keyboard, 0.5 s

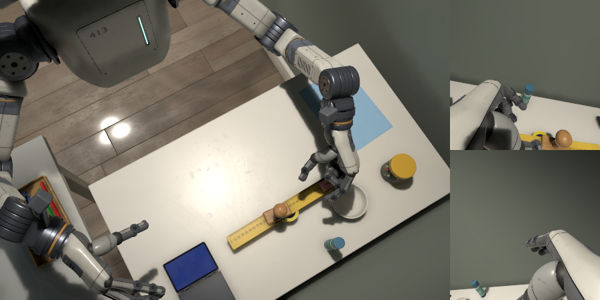R -124 733 16, 86 47 18, 30 -20 -93, 96, tips 15 -12 123, 21 106 124, 4 106 125, -13 107 122, -28 104 102. L 198 862 164, -50 70 -51, -78 -9 63, 34, tips 15 -13 125, 15 -80 126, 6 -44 74, -10 -40 66, -22 -39 60. Camera 1805, 1 96 27, 100 -1 0

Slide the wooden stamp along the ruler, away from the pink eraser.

L> a16 f1 s10 k4 e20 j2 x1
